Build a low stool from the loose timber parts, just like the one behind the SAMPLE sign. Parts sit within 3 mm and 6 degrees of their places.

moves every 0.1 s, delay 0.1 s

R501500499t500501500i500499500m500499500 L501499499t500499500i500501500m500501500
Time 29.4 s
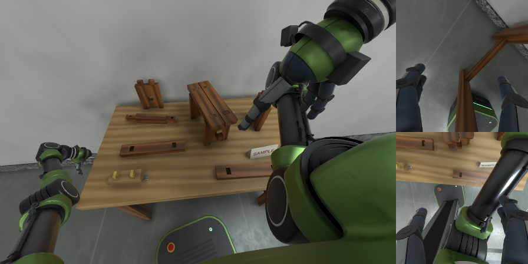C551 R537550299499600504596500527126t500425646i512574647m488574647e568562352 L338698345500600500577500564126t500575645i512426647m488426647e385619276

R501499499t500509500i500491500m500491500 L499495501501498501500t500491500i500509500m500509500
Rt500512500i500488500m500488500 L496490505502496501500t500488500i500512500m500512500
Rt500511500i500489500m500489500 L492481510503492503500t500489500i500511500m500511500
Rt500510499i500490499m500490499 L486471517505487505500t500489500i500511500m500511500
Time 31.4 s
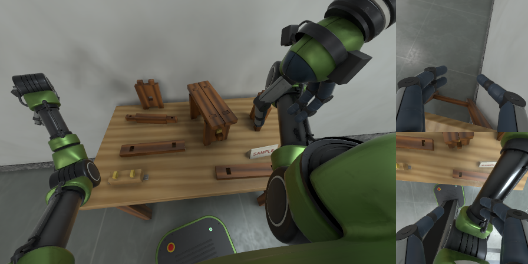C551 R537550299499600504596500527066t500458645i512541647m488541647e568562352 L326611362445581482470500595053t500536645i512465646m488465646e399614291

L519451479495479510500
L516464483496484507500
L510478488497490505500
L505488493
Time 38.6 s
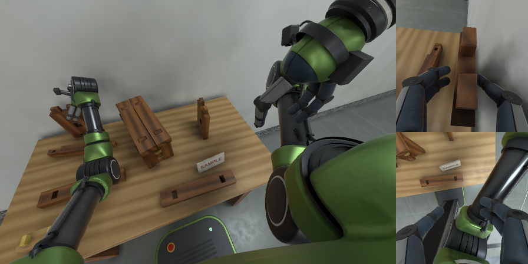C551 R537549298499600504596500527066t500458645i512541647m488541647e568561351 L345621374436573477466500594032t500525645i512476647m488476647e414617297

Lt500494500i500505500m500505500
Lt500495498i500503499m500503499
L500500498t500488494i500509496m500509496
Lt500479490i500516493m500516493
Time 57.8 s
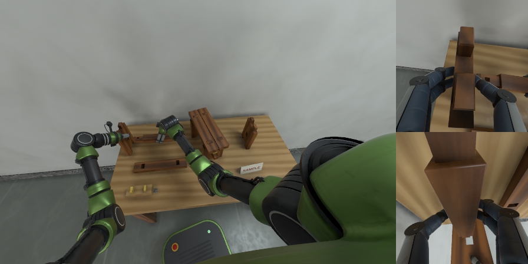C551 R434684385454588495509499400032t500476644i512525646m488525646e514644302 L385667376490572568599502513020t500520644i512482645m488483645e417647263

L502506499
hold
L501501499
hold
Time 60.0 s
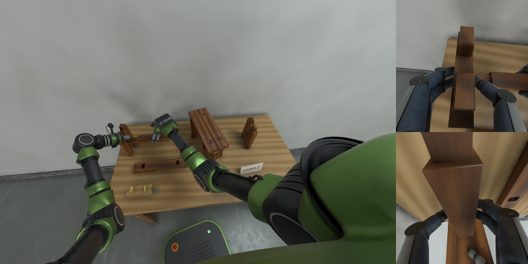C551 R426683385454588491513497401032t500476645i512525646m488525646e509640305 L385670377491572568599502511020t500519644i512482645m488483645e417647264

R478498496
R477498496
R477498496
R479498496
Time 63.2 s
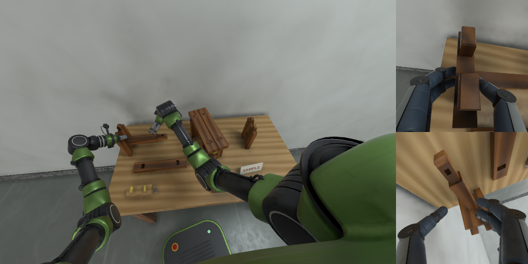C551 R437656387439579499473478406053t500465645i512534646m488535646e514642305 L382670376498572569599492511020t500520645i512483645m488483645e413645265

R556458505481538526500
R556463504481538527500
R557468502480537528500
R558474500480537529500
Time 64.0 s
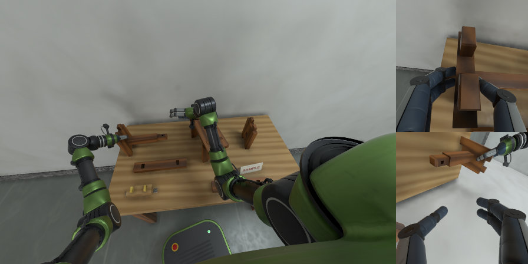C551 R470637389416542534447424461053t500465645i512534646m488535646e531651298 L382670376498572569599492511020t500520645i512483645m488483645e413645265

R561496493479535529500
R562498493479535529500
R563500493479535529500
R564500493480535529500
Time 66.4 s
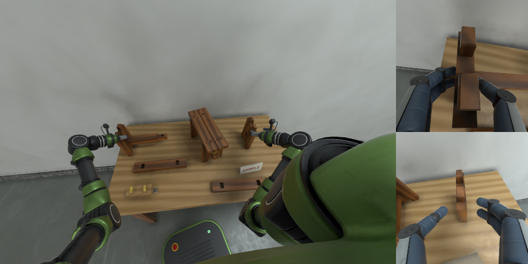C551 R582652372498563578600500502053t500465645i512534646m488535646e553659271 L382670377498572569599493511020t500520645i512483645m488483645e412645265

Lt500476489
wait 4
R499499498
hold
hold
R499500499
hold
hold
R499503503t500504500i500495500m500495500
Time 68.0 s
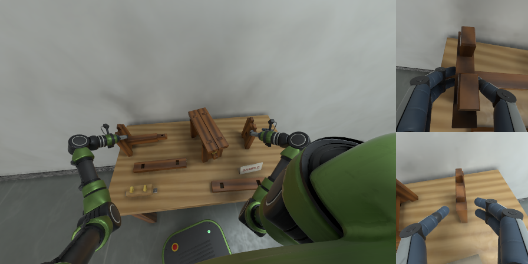C551 R582654374498563578600500502045t500468645i512530646m488531647e553659271 L382670377498572569599493511020t500520645i512483645m488483645e412645265

R498529534t500502500i500498500m500497500
R498527532t500505499i500495499m500495499
R498523528t500511497i500490498m500490498
R499517520t500502500i500498500m500498500
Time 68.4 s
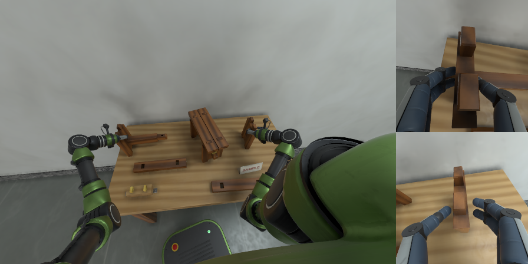C551 R581663385498563577600500503038t500472645i512527646m488527646e555658275 L382670377498572569599493511020t500520645i512483645m488483645e412645265

R499511513t500497502i500503501m500503501
Rt500493503
Rt500496501
hold
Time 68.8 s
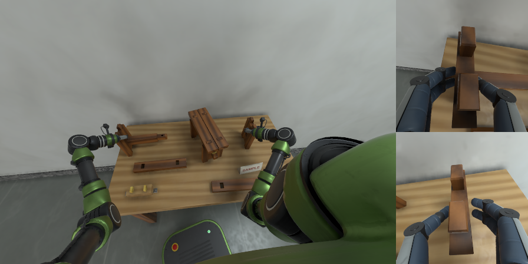C551 R581668391498563577600500503036t500473645i512526646m488526646e556658278 L382670377498572569599493511020t500520645i512483645m488483645e412645265

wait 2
Rt500504500i500496500m500496500
R500500500t500512500i500489500m500488500
Ri500489500
Rt500503500i500499500m500499500
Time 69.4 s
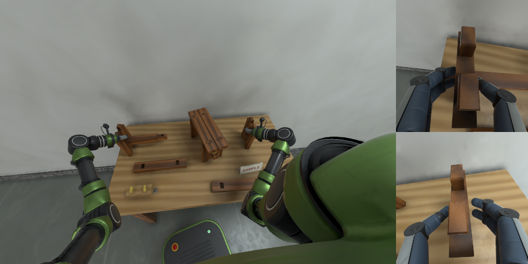C551 R581668391498563577600500503031t500476645i512523646m488523647e556658278 L382670377498572569599493511020t500520645i512483645m488483645e412645265

Rt500505497i500497498m500497498
Rt500515492i500489495m500490495
R499498500t500523488i500481492m500482492 Lt500475488i500515494m500515494
R499494499t500521490i500482493m500483493
R498486499t500521490i500481493m500482493 L498500499501500499500
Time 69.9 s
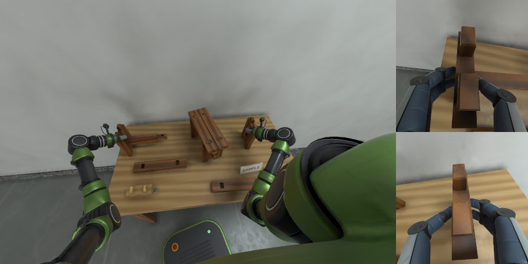C551 R581668391498563577600500503020t500482643i512519645m488519645e556657278 L382670376498572569599493511020t500520644i512483645m488483645e412645265

R496474500501500501500t500521491m500481493
R491459502501501503500
R486445503501501506500 L498500498
R480433505501502508500 L498500498500500499500
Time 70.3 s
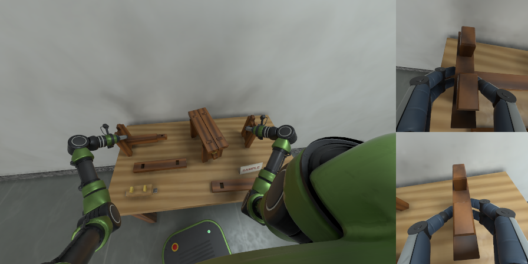C551 R580663391498563578600501503020t500482643i512519646m488519646e556657279 L381670376498572570599492511020t500520644i512482645m488483645e412645265

R474426505500502511500
R468423505499501512500
R462423503498500514500
R456426500497499514500
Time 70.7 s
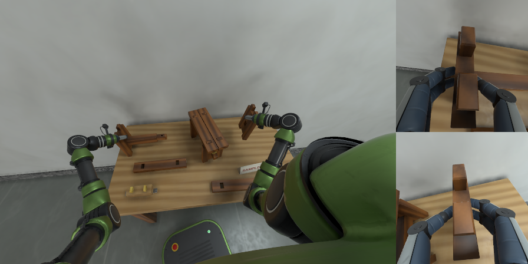C551 R573641393493563577599511500020t500482643i512519646m488519646e559655287 L381670376498572570599492511020t500520644i512482645m488483645e412645264

R448431497495498513500
R440439494494497512500
R433447492493496511500
R427457490493495509500
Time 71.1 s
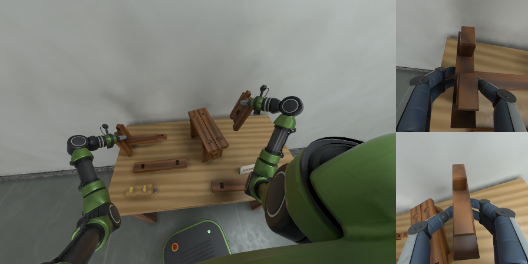C551 R555618393481566573596526501020t500482643i512519646m488519646e560649300 L381670376498572570599492511020t500520644i512482645m488483645e412645264

R423465489493494507500
R419474489493494506500
R417481488494495505500 L499500499
R415487488494496503500
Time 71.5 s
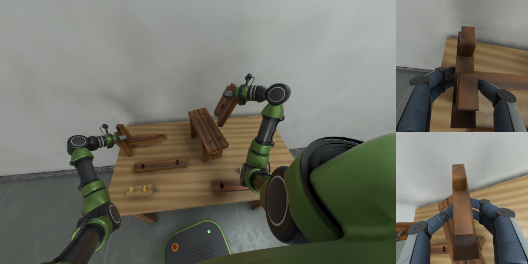C551 R534608391473569567594533504020t500482643i512519646m488519646e555647307 L381670376498572570599492511020t500520644i512482645m488483645e412645264

R414493487495497501500
R414498488496498500500
R414503488497499499500
R415509490499500497500
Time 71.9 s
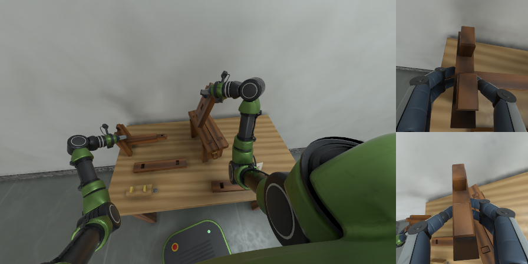C551 R504606387470573561594535504020t500482643i512519646m488519646e539646310 L381670376498572570599492511020t500519644i512482645m488483645e412645264

R416516492501502495500
R421526496504505491500
R428536500507507487500
R441548505512507483500
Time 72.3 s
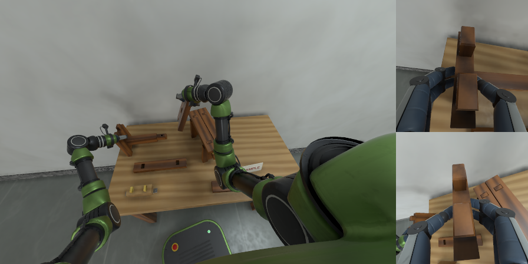C551 R481611386475575562595530502020t500482643i512519646m488519646e528646307 L381670376498572570599492511020t500519644i512482645m488483645e413645264

R454560509516507480500
R470570511518504478500t500520492
R482578510517500478500
R488581506514495482500
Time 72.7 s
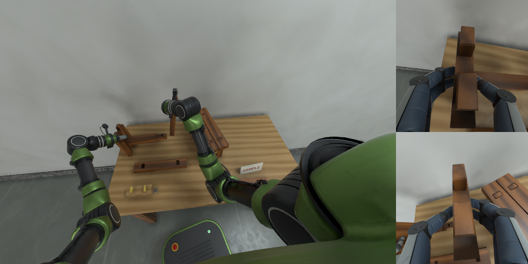C551 R465628389494568573599511498020t500482643i512519646m488519646e521650295 L381670376498572570599491511020t500519644i512482645m488483645e413645265

R490581500509491488500
R488573494504489495500
R485563491499489500500
R485547490497490504500
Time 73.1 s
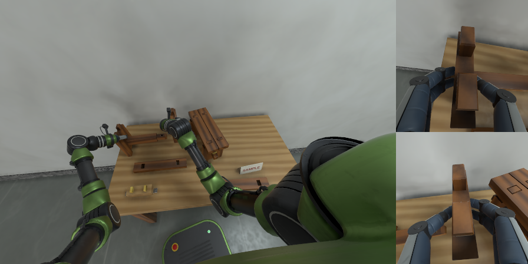C551 R460653391499560580600495505020t500481644i512519646m488518646e526655284 L381670376498572570599491511020t500519644i512482645m488482645e413645265

R487532491496492505500
R492517493
hold
R499502497499499501500
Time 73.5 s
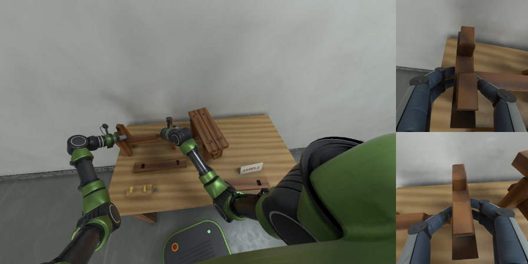C551 R455666388489563577599499514020t500481644i512519646m488518646e529656281 L381670376498572570599491511020t500519644i512482645m488482645e413645265

hold
hold
hold
hold
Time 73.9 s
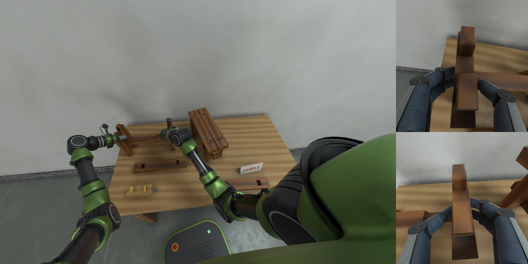C551 R455667388489563577599500515020t500481644i512519646m488518646e529656281 L381670376498572570599491511020t500519644i512482645m488482645e413645265

hold
R501498499
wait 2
R500499499
R497499498
R493500497501501499500
R490500496501502498500
R488500496
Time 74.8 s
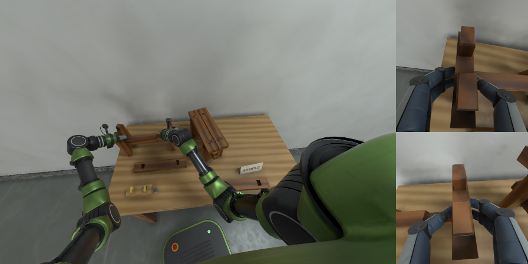C551 R454667388489563577599500515020t500481644i512519646m488518646e529656281 L381670376498572570599491511020t500519644i512482645m488482645e413645265

R487499496501501499500i500481492
R486499496
R485498496
R483498496
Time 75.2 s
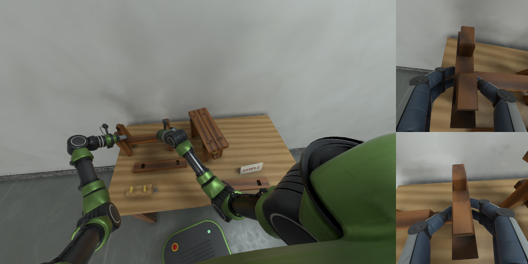C551 R450667387491563577599498513020t500481644i512519646m488518646e527656282 L381670376498572570599491511020t500519644i512482645m488482645e413645265

R480499496
R476499495
R475499495
R476498495
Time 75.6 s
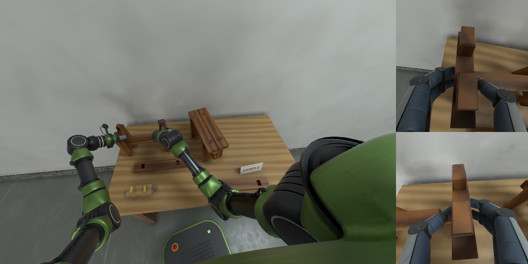C551 R443668386491563578599498513020t500481644i512519646m488518646e522654284 L381670376498572570599491511020t500519644i512482645m488482645e413645265

R480499495 L501500499
R486499497 L503500499500500501500
R491499498 L504501499500500502500
R496500498 L505501499500500503500
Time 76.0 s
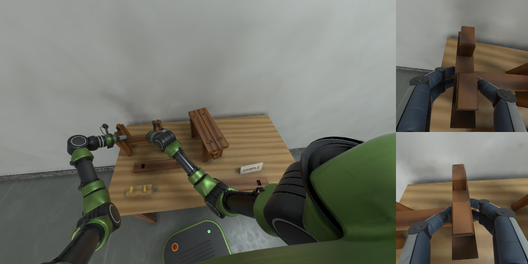C551 R437668385491563578599498513020t500481644i512519646m488518646e520653285 L382670376498572570599492511020t500519644i512482645m488482645e413645265

R498500498500500501500 L505501499500500503500
L505501499500500503500
R500500499 L505501499500500503500
L505501499
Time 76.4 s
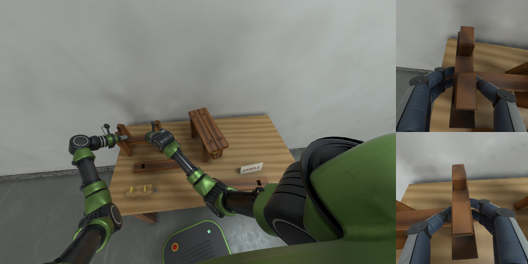C551 R436668384491563577599498513020t500481644i512519646m488518646e519653285 L383670376496572570599495511020t500519644i512482645m488482645e414646264

hold
hold
hold
L502501499
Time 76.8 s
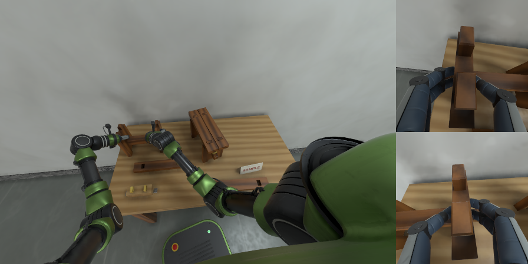C551 R436669385491563577599498513020t500481644i512519645m488518646e519653285 L383670377494572570599497511020t500519644i512482645m488482645e415646264

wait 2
R501500499t500510497i500490497m500490497 Lt500488495i500509497m500509497
Rt500501500i500499500m500499500 Lt500501500i500501500m500501500
R501499498t500499500i500501500m500501500 Lt500501500i500499500m500499500
Rt500498500i500503500m500503500 Lt500502500i500497500m500497500
R501498497t500497500i500504500m500504500 L502499498t500502500i500496500m500496500
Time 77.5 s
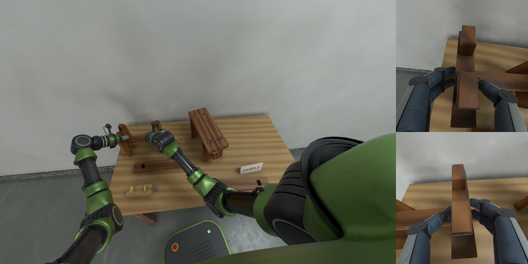C551 R436668385491562578599498513024t500479645i512520646m488520646e519653285 L384670377494572569599497511024t500522644i512481646m488481645e415646264

R501496494t500492500i500508500m500509500 L502495496500500501500t500508500i500491500m500491500
R502491489t500489500i500510500m500510500 L502490491t500512501i500490501m500490501
R503486483t500491500 L502485486i500491501m500491501
R504480475t500495501 L503478479t500505501
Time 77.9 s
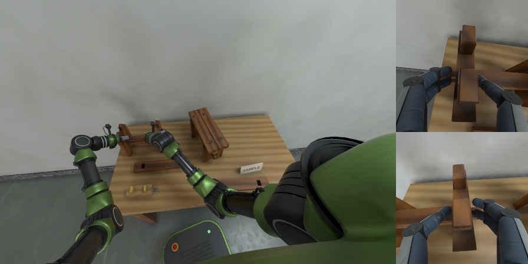C551 R436667382491563577599498513041t500470645i512529646m488529646e520653284 L384669375494572569599498511042t500531645i512472646m488472646e416647263

R505475469 L504472473499500500500t500501500
R505473466i500501501 L506471466497497499500
R505473467 L508474460495493499500
R504478474 L512483455490486497500
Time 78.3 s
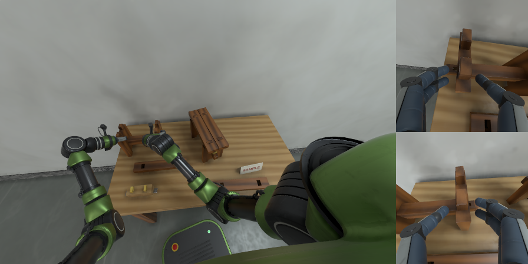C551 R437659372491562578599498513047t500467646i512532647m488531646e522655279 L385660365492573568599497514047t500533645i512469646m488469646e418650258

R504484481m500501501 L516493451485479496500
R503491489 L520505449480472493500
L523515447477466491500
L524521446476462488500
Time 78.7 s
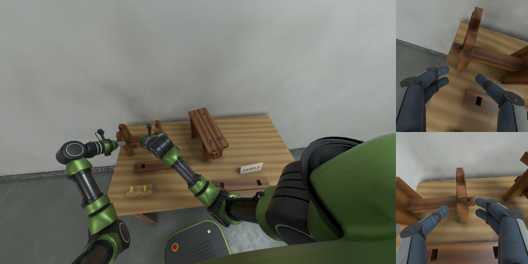C551 R438655368491562578599498513048t500467646i512532647m488532647e523656278 L389660351483583552593497536048t500533645i512468646m488468646e422653252

L524524445476461485500
L523525444478460482500
L523525444479460480500
R501499499 L523525444482460478500
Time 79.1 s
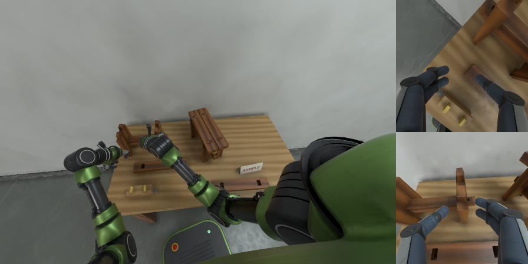C551 R438655367491563577599498513048t500467646i512532647m488532647e523656278 L396668333482596521570497572048t500533645i512468646m488468646e429657244

L522525445484461477500
L520523448487464477500
R501499499 L517521454490468479500
L514516464493475483500
